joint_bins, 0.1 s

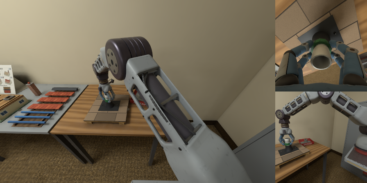R joints -38 53 66 0 61 157, 841 433 925, 0 0 -100, -49 -87 0, 40, tips 20 -27 145, 18 29 146, -18 27 146, -18 -28 146. Torso joints 420. Base. Camera 294 191 1406, 80 1 -60, 1 -100 0

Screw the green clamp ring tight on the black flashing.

128 128 128 128 128 130 83 128 128 128 128 128 128 128 128 128 128 128 128 128 128 128 128
